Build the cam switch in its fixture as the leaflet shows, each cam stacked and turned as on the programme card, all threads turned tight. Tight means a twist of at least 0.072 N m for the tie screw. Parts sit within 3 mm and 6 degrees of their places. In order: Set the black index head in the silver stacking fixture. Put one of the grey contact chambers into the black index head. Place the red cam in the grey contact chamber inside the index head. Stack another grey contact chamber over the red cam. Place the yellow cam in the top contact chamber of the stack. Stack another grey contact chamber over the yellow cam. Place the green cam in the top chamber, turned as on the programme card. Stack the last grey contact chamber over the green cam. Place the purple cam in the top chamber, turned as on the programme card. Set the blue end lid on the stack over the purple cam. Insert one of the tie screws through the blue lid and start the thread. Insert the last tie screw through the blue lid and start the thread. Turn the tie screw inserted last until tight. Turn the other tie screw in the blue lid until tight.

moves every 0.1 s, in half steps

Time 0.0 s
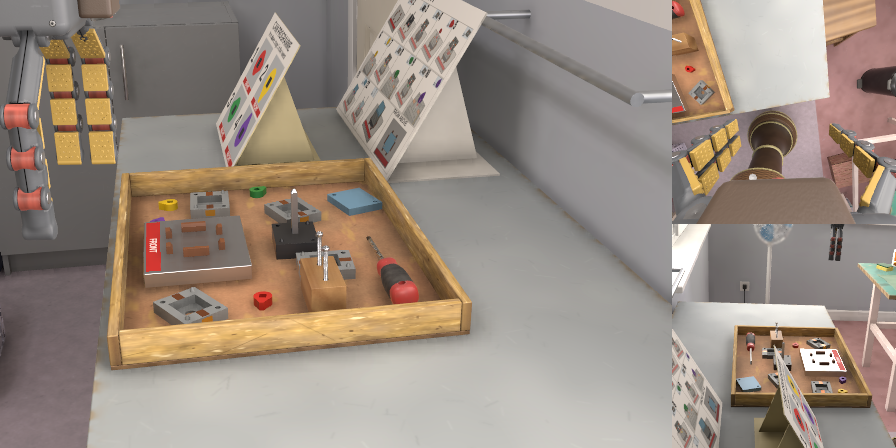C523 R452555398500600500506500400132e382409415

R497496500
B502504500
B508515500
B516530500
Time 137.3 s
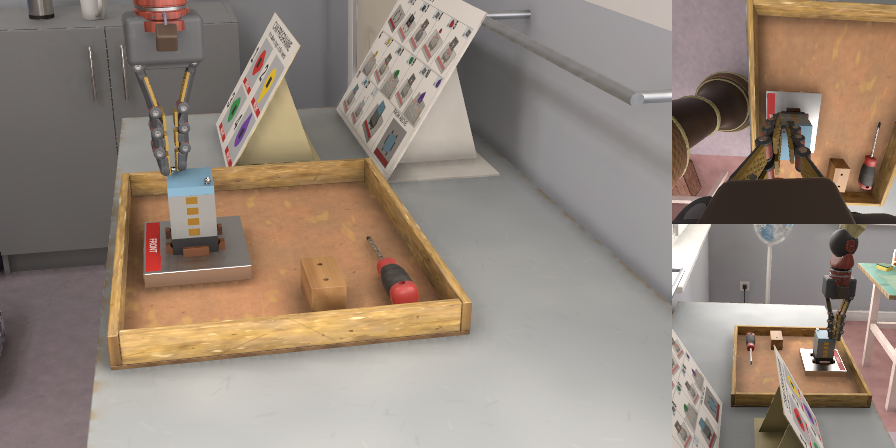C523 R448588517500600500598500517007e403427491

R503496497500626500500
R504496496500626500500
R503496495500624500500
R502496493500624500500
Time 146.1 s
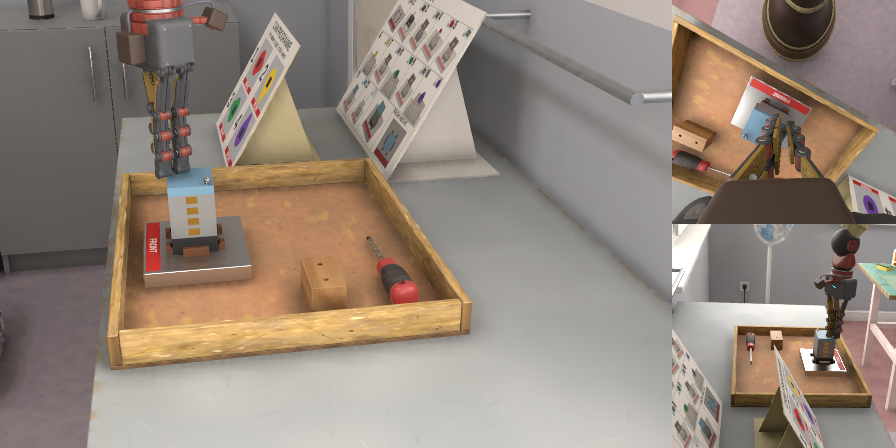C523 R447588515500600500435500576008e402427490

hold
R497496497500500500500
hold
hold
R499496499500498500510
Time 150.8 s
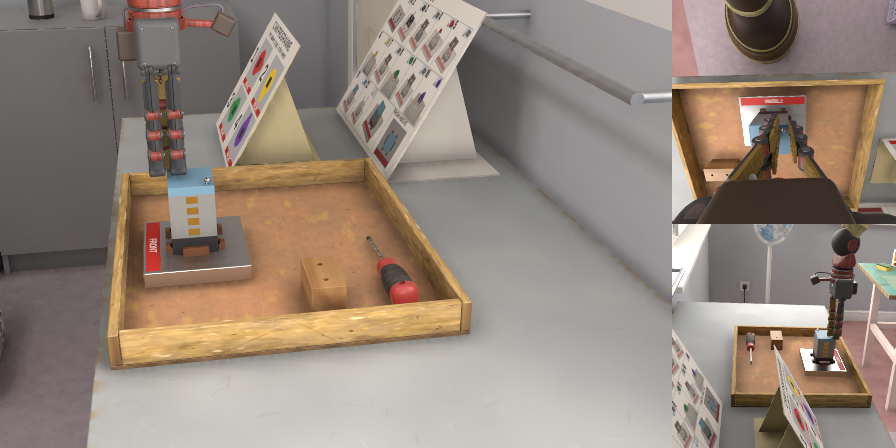C523 R447588515500600500479500598011e402427490

hold
hold
hold
hold
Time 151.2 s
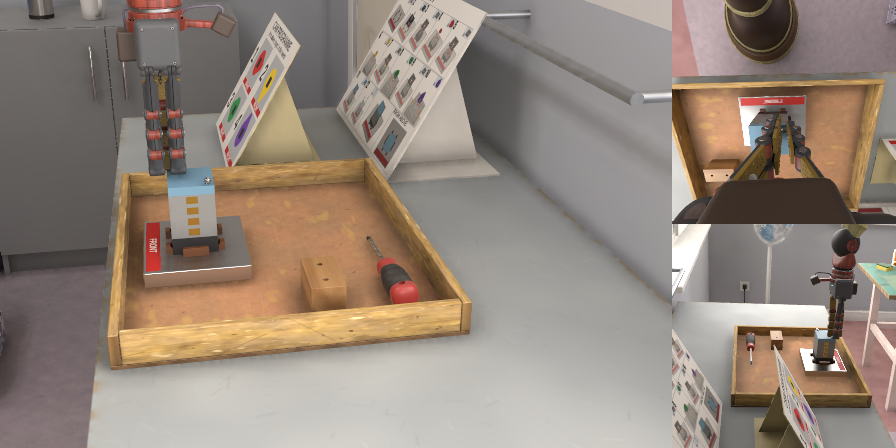C523 R447588515500600500479500598008e402427490

hold
R499498499500526500500
R499498501500570500500
R500498503500604500500
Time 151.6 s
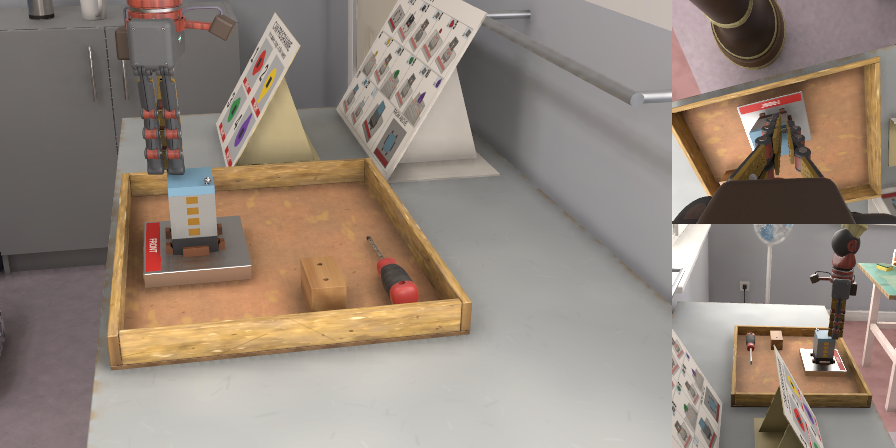C523 R447588516500600501510499600007e402427490

R501498504499616501500
R503498503499618501500
R503498503500620500500
R501498501500620500500
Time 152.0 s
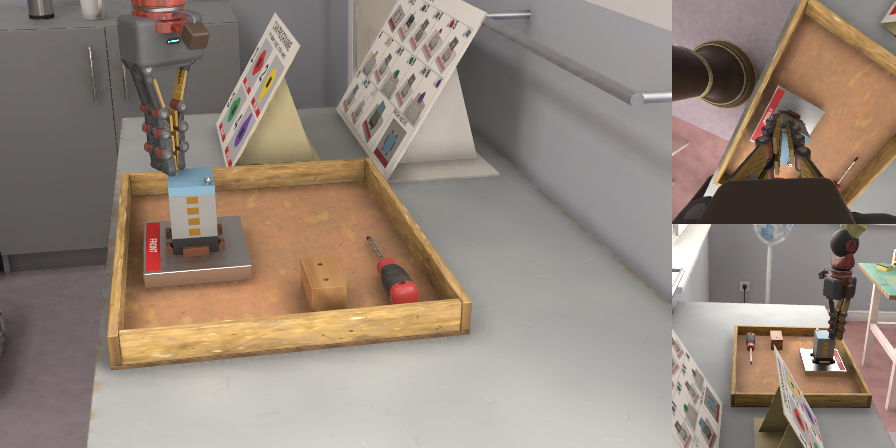C523 R448588517500600500581500559007e402427491

R503498500500620500500
R503498497500620500500
R503498497500618500500
R502498496500618500500
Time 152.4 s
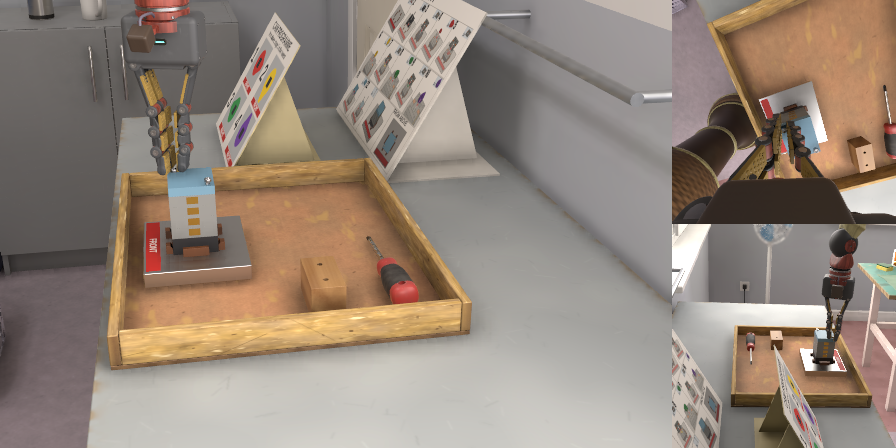C523 R449588517501600500598499480007e403428491

R503498495499620501500
R502498493500620503500
R502498493500620500500
R501498492500620500500
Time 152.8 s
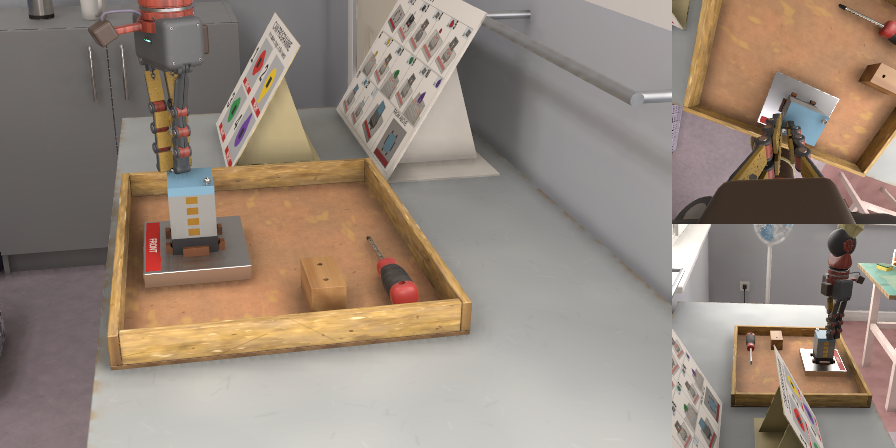C523 R450588517501600500550500414007e403428491

R499498490500620500500
R498498491500620500500
R496498493500618500500
R495498491500618500500
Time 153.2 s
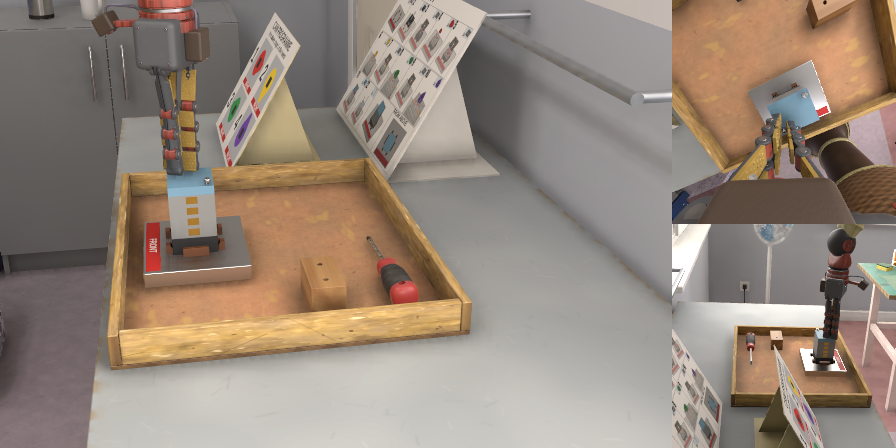C523 R450588515501600500470500405007e403428490

R493498493501620501500
R492498494501620501500
R492498494500620500500
R490498495500620500500
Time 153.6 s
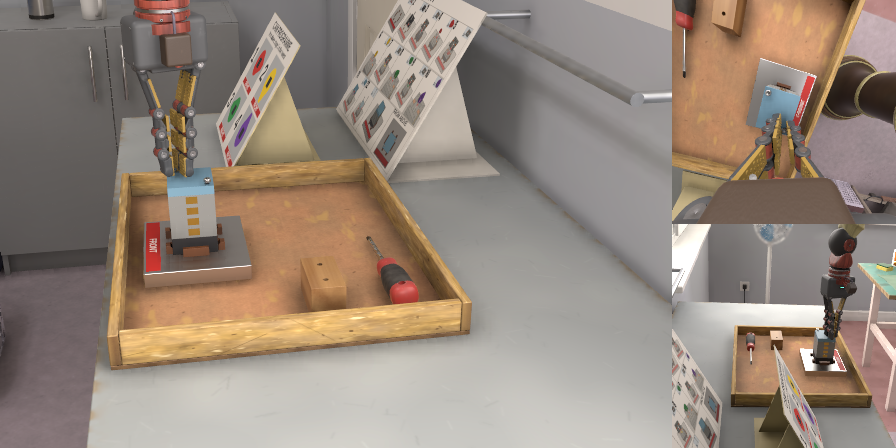C523 R449588514501600500409501459007e403427490

R492498497501620501500
R493498498501594501500
R496498498500550500500
R496498498
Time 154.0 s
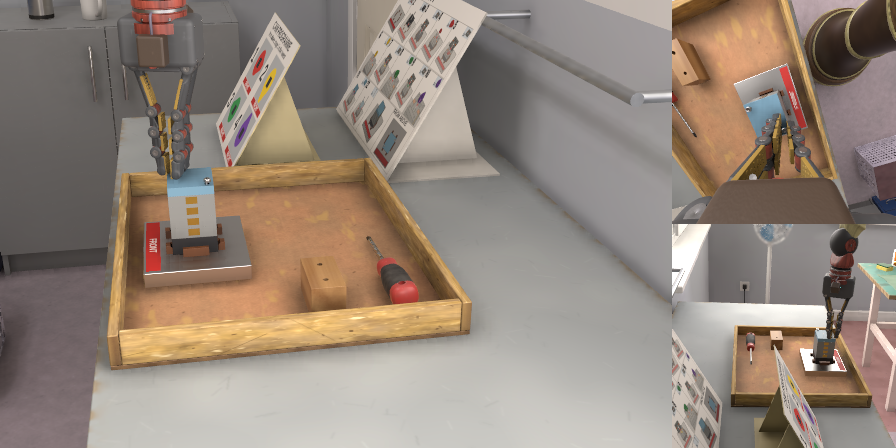C523 R449588514501600500401501511007e403427490

hold
hold
hold
R496498498501530501500
R494498500501562501500
